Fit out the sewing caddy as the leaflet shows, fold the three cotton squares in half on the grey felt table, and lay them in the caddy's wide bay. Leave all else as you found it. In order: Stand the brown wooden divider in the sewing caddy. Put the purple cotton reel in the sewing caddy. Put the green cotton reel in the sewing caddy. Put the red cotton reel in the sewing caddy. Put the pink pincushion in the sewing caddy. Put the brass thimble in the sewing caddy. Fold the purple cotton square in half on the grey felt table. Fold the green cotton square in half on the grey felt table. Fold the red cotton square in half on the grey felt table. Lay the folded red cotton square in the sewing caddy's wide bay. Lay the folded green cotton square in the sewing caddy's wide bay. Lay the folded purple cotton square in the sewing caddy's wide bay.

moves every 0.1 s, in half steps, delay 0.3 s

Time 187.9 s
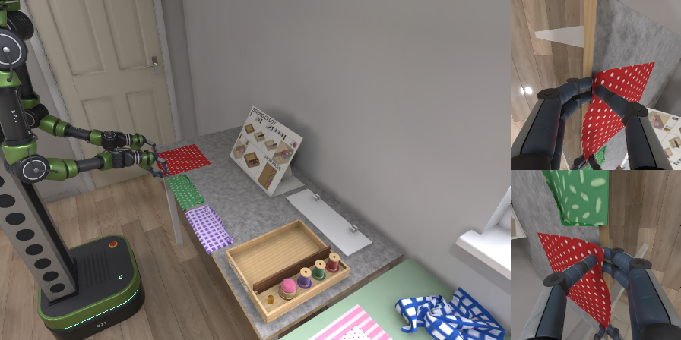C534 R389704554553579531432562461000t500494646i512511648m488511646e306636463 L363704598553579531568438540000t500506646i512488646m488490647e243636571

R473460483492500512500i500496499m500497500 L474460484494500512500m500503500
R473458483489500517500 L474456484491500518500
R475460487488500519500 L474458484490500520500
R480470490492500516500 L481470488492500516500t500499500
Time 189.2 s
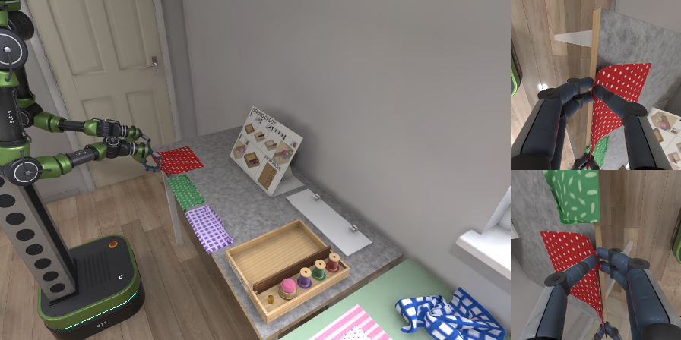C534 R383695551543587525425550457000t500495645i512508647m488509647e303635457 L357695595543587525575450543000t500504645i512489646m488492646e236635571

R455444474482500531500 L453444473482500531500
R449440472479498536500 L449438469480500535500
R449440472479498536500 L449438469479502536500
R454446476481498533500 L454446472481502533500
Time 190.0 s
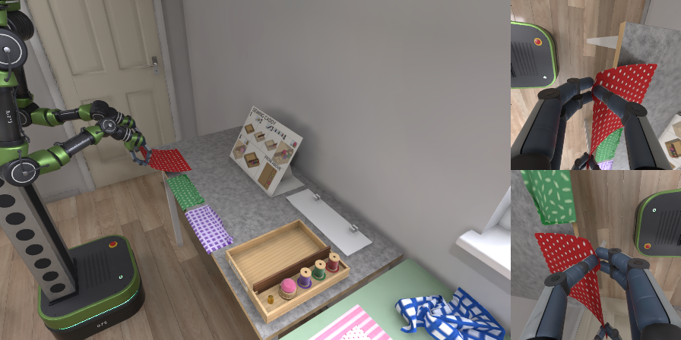C534 R371682544518598510415521451000t500495645i512508647m488509647e302635456 L345682588518598510585479548000t500504645i512489646m488492646e234635571

R529502517495500509500 L531504518495500509500
R551508528494500511500 L551508531494500511500
R563510535494500512500 L564510538494500512500
R561510534492500512500 L564510538494500512500
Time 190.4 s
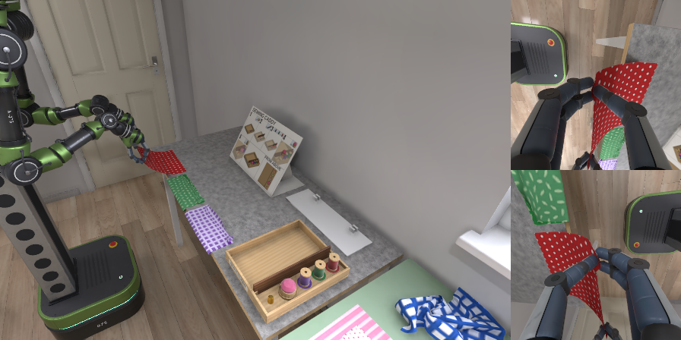C534 R370679543511599506414513450000t500495645i512508647m488509647e303635458 L344679587511599506586487549000t500504645i512489646m488492646e236635570

R551508528493500510500 L553508532494500511500
R531504518 L533504519
hold
R504498502
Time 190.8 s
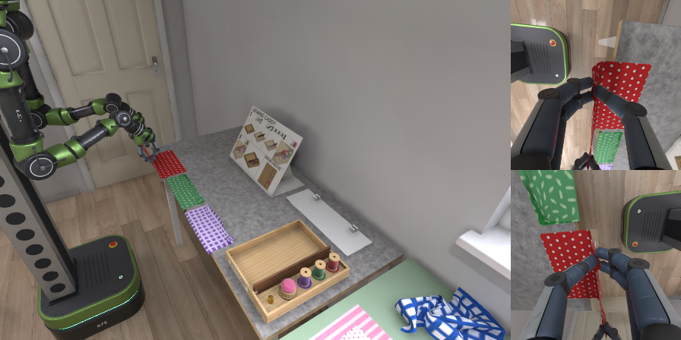C534 R379681548505600503414505450000t500495645i512508647m488509647e308637469 L354681593504600503587495549000t500504645i512489646m488492646e249637570

hold
hold
hold
hold
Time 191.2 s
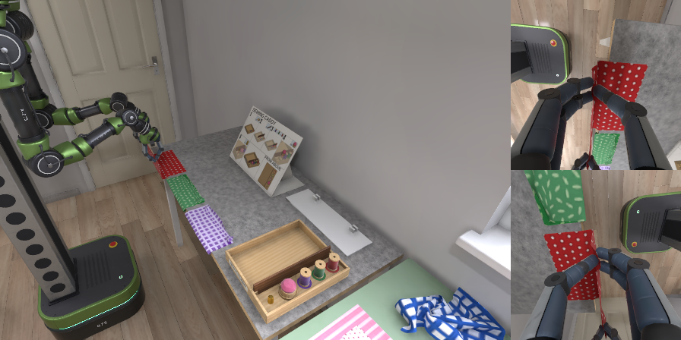C534 R382681550503600501413503450000t500495645i512508647m488509647e312638473 L356681594502600502587497549000t500504645i512489646m488492646e255638571

hold
hold
R517504511496500507500 L520504510495498506500
R540510523492500516500 L544512523490498515500
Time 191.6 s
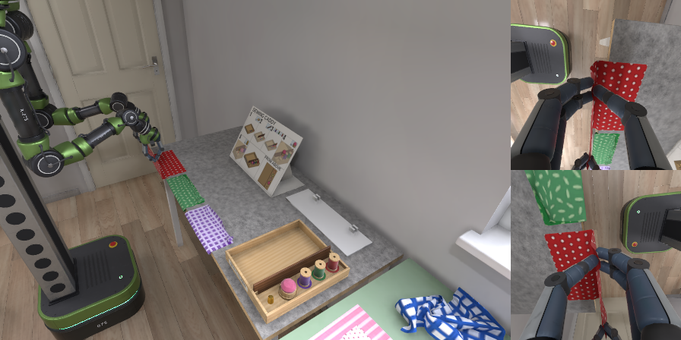C534 R382681550503600501413503450000t500495645i512508647m488509647e312638474 L357681594503600502587497549000t500504645i512489646m488492646e255638571

R567522539486500527500 L572524540484498526500
R585536549482500536500 L589538551480498535500
R589550551477500540500 L590550551477500540500
R583558548476500542500 L585558549476500542500
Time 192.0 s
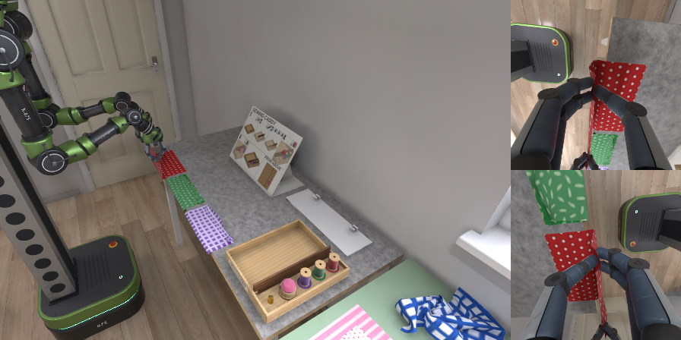C534 R385682552498600499413498450000t500495645i512508647m488509647e315638477 L360682596498600499587502550000t500504645i512489646m488492646e260638572

R568560538478500538500 L567562539478500538500
R552560529481500533500 L553560532481500533500
R539556520483500527500 L539556525483500527500
R529550517488500523500 L531550518486500522500
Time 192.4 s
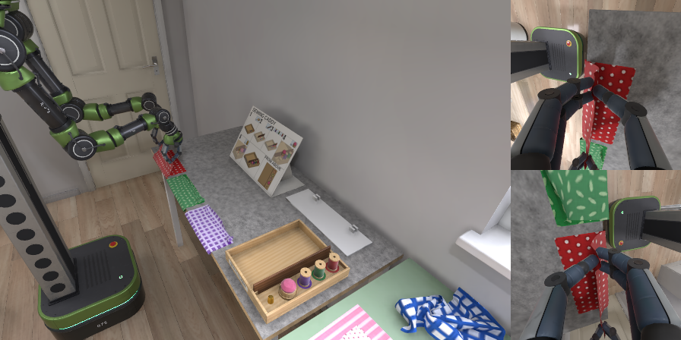C534 R399691560476596487417473452000t500495645i512508647m488509647e333634496 L374691604476596487583527548000t500504645i512489646m488492646e286633579

R523530512495500509500t500499500i500501500m500501500 L522530514495500509500t500502500m500499500
R516510508503500495500t500496500 L515512510503500495500t500506500m500498500
R511498506510500480500t500485500i500511500m500509500 L508498506509500482500t500515500i500493500m500489500
R507492504516500474500t500494500i500503500m500501500 L505492503513500475500t500507500i500499500m500497500
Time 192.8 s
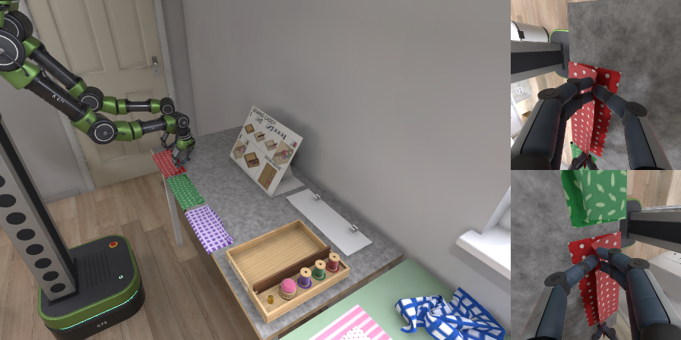C534 R406700564461589478423455455000t500495645i512508647m488509647e350624509 L381700608461590478578545545000t500504645i512489646m488492646e307623586

R504494505517500473500t500489500i500509500m500508500 L505492503517500473500t500511500i500492500m500490500
R509494505516500474500t500489500i500510500m500510500 L509494505516500474500t500510500i500491500m500490500
R512484506512500481500i500510500 L512486506512500481500
R512470506508500488500m500507500 L512470508506500488500
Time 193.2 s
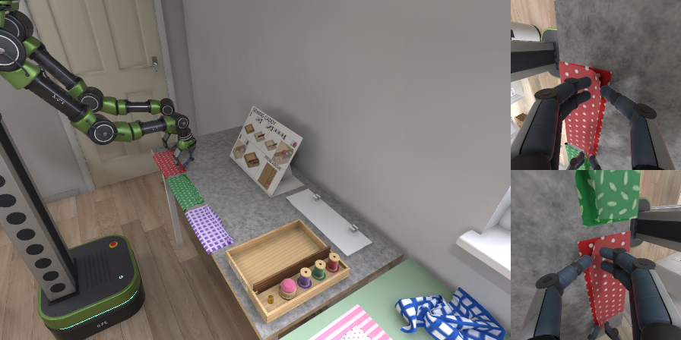C534 R408700565469594483419465453011t500486645i512513647m488513647e349624509 L383701609469593482581536546012t500515645i512485646m488486646e306623586

R507452504506500488500 L508452506506500488500
R498442499508500484500 L498442499508500484500
R491440495510500480500 L489440494512500481500
R486446493512502481500 L487444491512500481500
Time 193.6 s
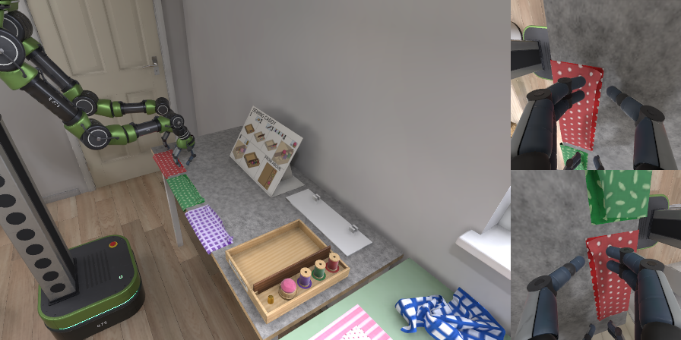C534 R410698566479597489416476451031t500475645i512523647m488523647e345627505 L386698611479597488584524548030t500524645i512477646m488476647e301627584

R488462494 L489462494509500487500
R493480496504500493500 L495480497
R498492499
hold
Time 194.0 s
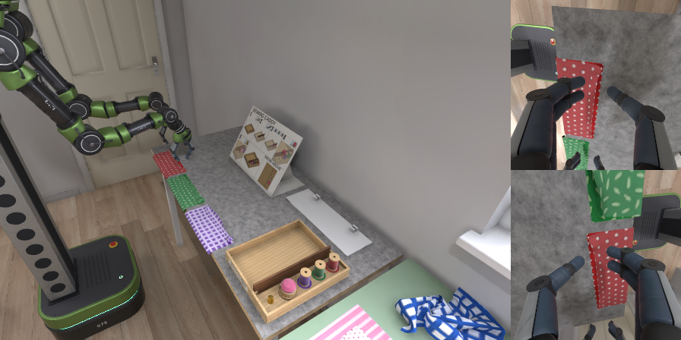C534 R410689566489599494414487451032t500475645i512524647m488524647e339631500 L385689610489599493586513549031t500525645i512476646m488476647e293630581

hold
hold
hold
hold
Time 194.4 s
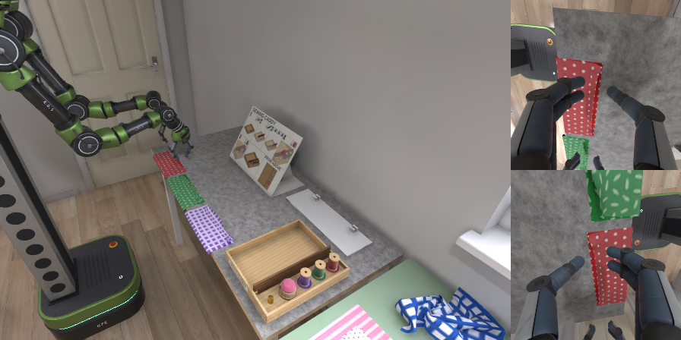C534 R409688566491599495414489450032t500475645i512524647m488524647e337632499 L385688610491599495586511550031t500525645i512476646m488476647e291631581

L496498498
hold
R498498499
hold
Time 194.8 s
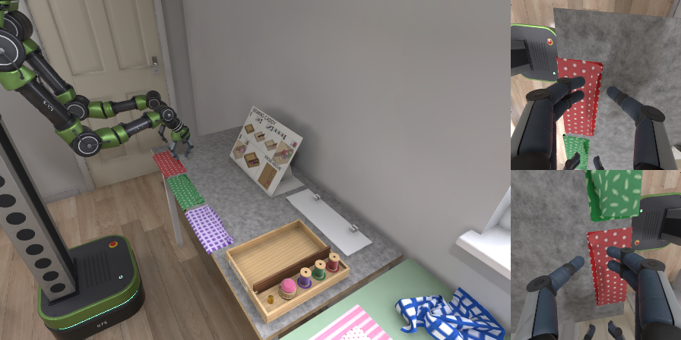C534 R409687566491599495414489450032t500475645i512524647m488524647e337632499 L385688610491599495586511550031t500525645i512476646m488476647e291631581

hold
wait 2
R484502496508516506500t500498500i500502500m500502500 L491500486490484497500t500503500i500497500m500498500
R468504497517532515500 L481502472479468493500
R446504495526556527500i500502500 L468504457464444491500
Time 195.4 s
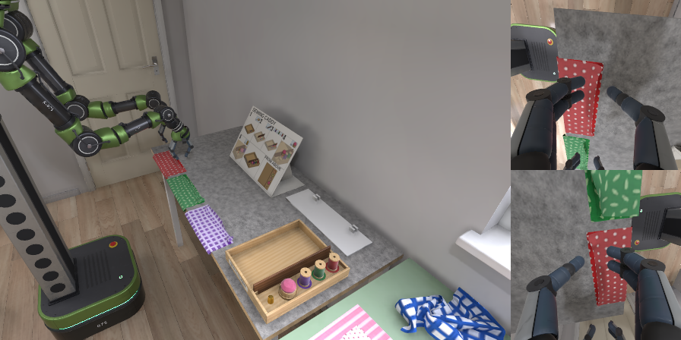C534 R409687566491599495414489450032t500475645i512524647m488524647e337632499 L384688610491599495586511550031t500525645i512476646m488476647e291632581

R430502495533574535500 L460504443455426488500
R425498497537588542500 L460500439447412486500
R428494501540596545500 L462496438444404487500
R437490504538600544500 L469490443443400488500
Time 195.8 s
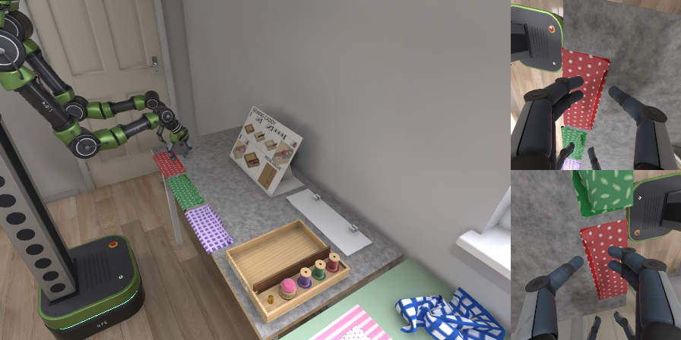C534 R405688566484599504408487462036t500473645i512525647m488526647e335633497 L382688607495599485579514560036t500527645i512474646m488474647e288633580

R446486504536602543500 L475486449445398489500
R453484503533604544500 L479484458446396490500
R462482500530606542500 L482482466449394494500
R471482496528608542500 L481482476451392495500
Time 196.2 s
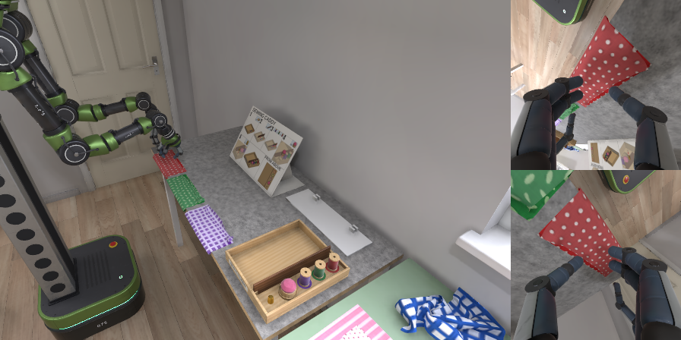C534 R393687566472589536405468505036t500473645i512526647m488526647e328636489 L377688596517589459543531585036t500528645i512474646m488474647e278636578

R478482491525608538500 L479482484454392497500
R483484485524610537500 L477484492456390498500
R487486477520610535500 L472486497460390499500
R489490469516612533500 L467488503462388500500
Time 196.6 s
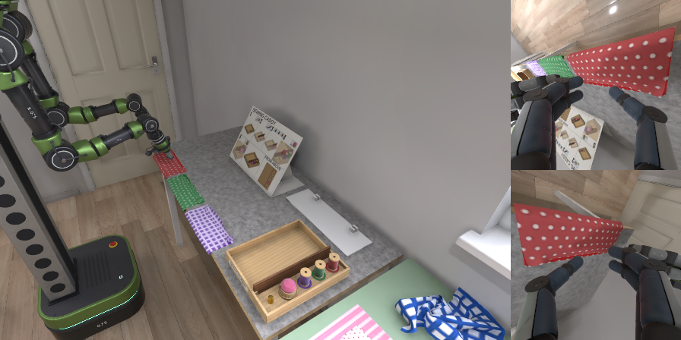C534 R387684567483574565432444547036t500473645i512526647m488526647e320637482 L375685590547575453494556583037t500528645i512474646m488474647e267637574

R486492461515612532500 L459492506465388502500
R482496452511614531500 L449494507470386502500
R478498443509614530500 L441498505473386504500
R471500438507612526500 L433498503475388505500
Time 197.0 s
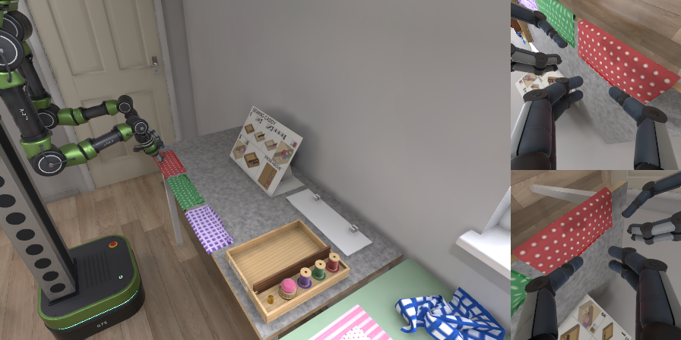C534 R385682565513565575480428566036t500473645i512526647m488526647e313638475 L371682590570566473452572551037t500528645i512474646m488474647e258638571

R467500438504606522500 L429498502478394507500
R469502443502588519500 L436500498483412507500
R472502454500568513500 L445500496487432507500
R483500471500542509500 L465500498492456503500
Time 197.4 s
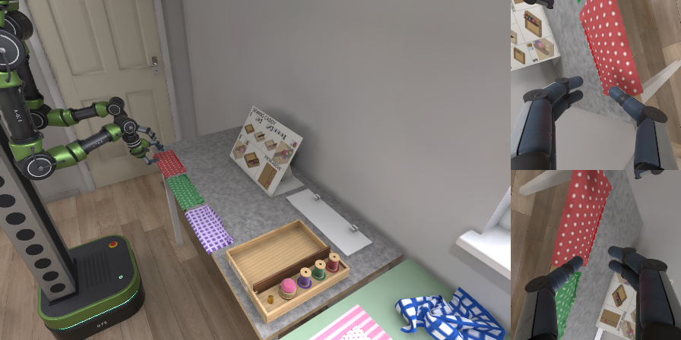C534 R383682557545566560533425557036t500473645i512526647m488526647e307637468 L363682591575566509434575502037t500528645i512474646m488474647e248637569

R489500486500522504500 L480500499
hold
hold
hold
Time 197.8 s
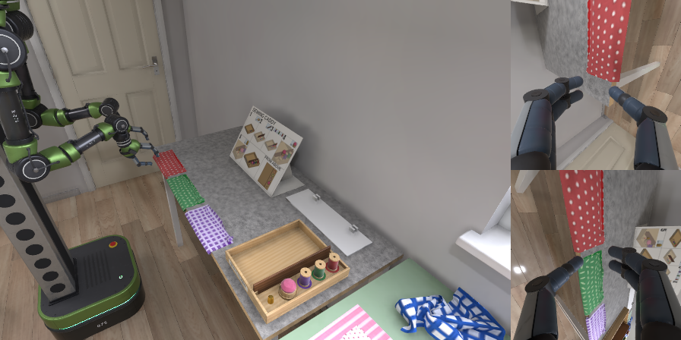C534 R379682548560570538560429537036t500473645i512526647m488526647e305637464 L354682592563570533438571468037t500528645i512474646m488474647e244637570

hold
hold
hold
R500500500 L500498500
hold
hold
L500500500
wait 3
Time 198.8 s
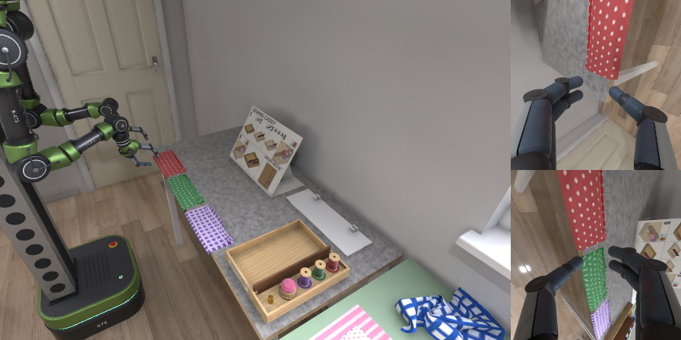C534 R379682548561571536561429535036t500473645i512526647m488526647e306637464 L353682592562570535439571465037t500528645i512474646m488474647e244637570

R515504510500500504500 L517506507496500503500
R535512525499500511500 L539512516490502506500
R562524546500500518500 L570524530484502510500
R581532560499498524500 L594532540479502514500
R596538570499498529500 L613538547476502517500
R603540576500498531500 L618540550473502517500
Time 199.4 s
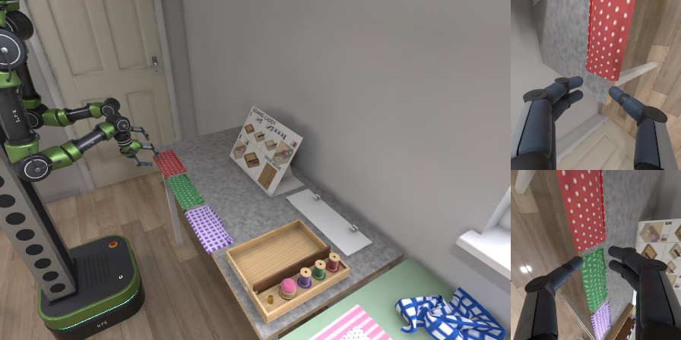C534 R380683549560572536563430535036t500473645i512526647m488526647e307637467 L355683593561572534438570464037t500528645i512474646m488474647e247637570

R604540577499498533500 L620540551471502517500
R598538571500498531500 L613538547474502516500
R583532561500498527500 L596534541477502513500
R565530547501498521500 L574532532483502511500
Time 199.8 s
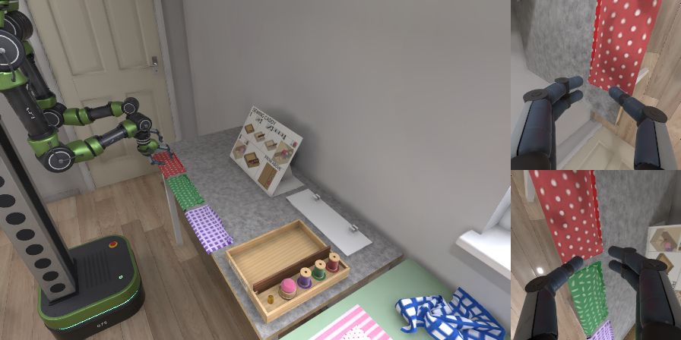C534 R394689560549580535572440536036t500473645i512526647m488526647e321637483 L372689599555580524432559456037t500528645i512474646m488474647e269637574

R542530531500498513500 L548530520487502507500
R523530516 L526530511
R512532508 L511530506
R505530503 L504530502
